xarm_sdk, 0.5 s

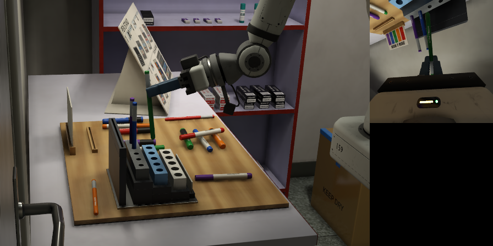R 598 -109 233, 89 -27 -37, 34 93 13, 9. Base. Camera 865 1089 630, -26 -90 -36, -97 26 4
arm.set_servo_cartesian([597.9, -108.9, 232.7, 160.9, 67.0, 142.2])
arm.set_gripper_position(67)
base.move(0.0, 0.0, 0.0)

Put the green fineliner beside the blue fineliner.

arm.set_servo_cartesian([623.6, -97.2, 218.3, 178.2, 75.5, 174.7])
arm.set_gripper_position(0)
base.move(-0.2, 0.0, 0.0)
